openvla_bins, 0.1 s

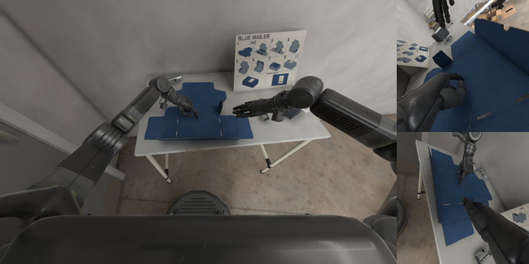R 239 -38 575, 12 60 79, -72 -50 49, 28, tips 55 104 74, 26 140 101, 4 153 102, -17 143 100, -40 123 85. L -70 -91 740, -3 54 84, -100 6 -7, 0, tips 33 -78 95, 29 -110 122, 5 -40 64, -10 -38 58, -22 -38 54. Base. Head 0 55. Camera 587, 0 -54 -84

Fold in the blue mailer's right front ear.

127 143 123 137 125 138 76 128 128 128 128 128 128 128 128 128 128 128 128 128 128 128 128 128 128 128 128 128 0 128 128 128 128 128 128 128 128 128 128 128 128 128 128 128 128 128 128 128 128
